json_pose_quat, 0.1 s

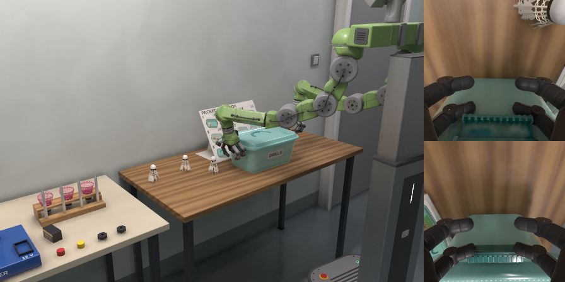R 550 59 133, -3 29 -96, -99 -12 0, 47, tips 18 -31 131, 18 31 130, -18 32 131, -18 -32 130. L 498 464 79, 4 -29 -96, 99 13 0, 47, tips 19 31 131, 18 -31 131, -18 -31 131, -18 31 131. Base. Camera -1054 1473 791, 83 -46 -32, -49 -87 -1
{"right": {"position": [0.550, 0.059, 0.133], "rotation": [0.098, -0.741, 0.655, 0.110], "gripper": 0.047, "thumb": [0.018, -0.031, 0.131], "index": [0.018, 0.031, 0.130], "middle": [-0.018, 0.032, 0.131], "ring": [-0.018, -0.032, 0.130]}, "left": {"position": [0.498, 0.464, 0.079], "rotation": [0.112, 0.654, 0.742, -0.096], "gripper": 0.047, "thumb": [0.019, 0.031, 0.131], "index": [0.018, -0.031, 0.131], "middle": [-0.018, -0.031, 0.131], "ring": [-0.018, 0.031, 0.131]}, "base": [0.000, 0.000, 0.000]}

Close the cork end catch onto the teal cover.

{"right": {"position": [0.550, 0.060, 0.132], "index": [0.018, 0.032, 0.131]}, "left": {"position": [0.498, 0.467, 0.086], "rotation": [0.113, 0.654, 0.742, -0.096], "index": [0.018, -0.032, 0.131]}}
